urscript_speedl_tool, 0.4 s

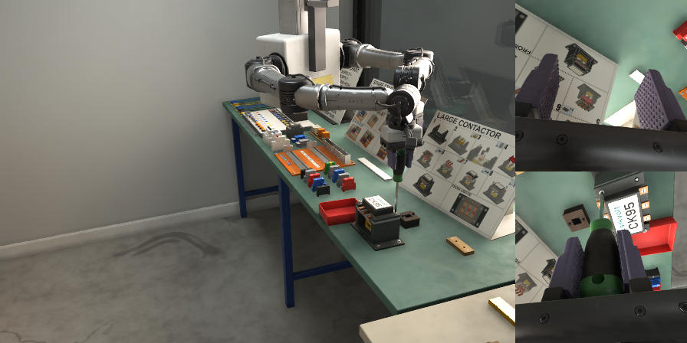R 354 507 1155, 0 100 0, -99 0 -13, 32. L 424 502 1366, -3 100 -4, -71 0 71, 75. Base. Camera 763, -3 40 92, 100 7 0

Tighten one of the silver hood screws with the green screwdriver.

speedl(in_tool([-0.002, 0.010, -0.001, 0.00, -0.01, 2.23]), a=5) # right
rq_move(255) # right
speedl(in_tool([0.000, 0.000, 0.000, 0.00, 0.00, 0.00]), a=5) # left
rq_move(50) # left
set_base([0.000, 0.000, 0.000])
